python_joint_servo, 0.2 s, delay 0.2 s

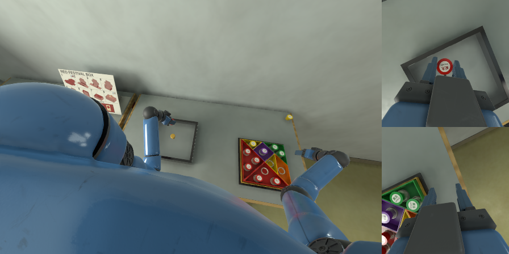R joints 35 28 63 15 -72 -38, 600 -510 69, 40 2 -91, 3 -100 -1, 50. L joints 31 -5 114 23 -89 -47, 461 340 117, 47 -17 -87, -35 -94 -1, 40. Torso joints 722. Base. Camera 90 27 850, 45 20 -87, 41 -91 0
right.servo_j([0.606, 0.494, 1.099, 0.258, -1.262, -0.670])
right.gripper.move(0.050)
left.servo_j([0.533, -0.081, 1.985, 0.397, -1.552, -0.829])
left.gripper.move(0.040)
torso.move(0.722)
base.move(0.000, 0.000, 0.000)

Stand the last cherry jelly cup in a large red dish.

right.servo_j([0.541, 0.575, 0.909, 0.084, -0.970, -0.169])
left.servo_j([0.283, -0.230, 2.115, 0.446, -1.587, -0.944])
left.gripper.move(0.038)
